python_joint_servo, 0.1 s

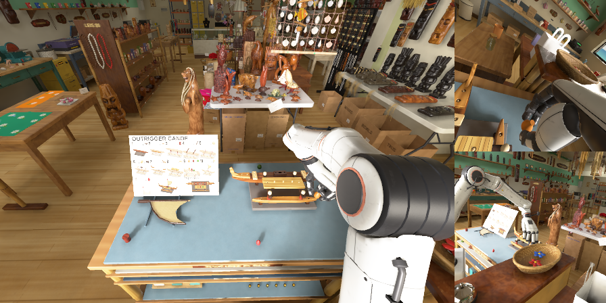R joints -17 25 94 -63 92 94, 620 30 143, 0 0 -100, -2 -100 0, 18, tips 21 46 176, 34 86 178, 9 85 178, -15 61 79, -31 60 72. Torso joints 519. Base. Camera 21 190 758, 72 30 -62, 38 -92 0
arm.servo_j([-0.294, 0.445, 1.639, -1.107, 1.600, 1.647])
arm.gripper.move(0.018)
arm.move_thumb(0.021, 0.046, 0.176)
arm.move_index(0.034, 0.086, 0.178)
arm.move_middle(0.009, 0.085, 0.178)
arm.move_ring(-0.015, 0.061, 0.079)
arm.move_little(-0.031, 0.060, 0.072)
torso.move(0.519)
base.move(0.000, 0.000, 0.000)

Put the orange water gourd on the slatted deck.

arm.servo_j([-0.324, 0.403, 1.686, -1.111, 1.507, 1.600])
arm.gripper.move(0.003)
arm.move_thumb(0.022, 0.052, 0.175)
arm.move_index(0.033, 0.082, 0.177)
arm.move_middle(0.009, 0.083, 0.177)
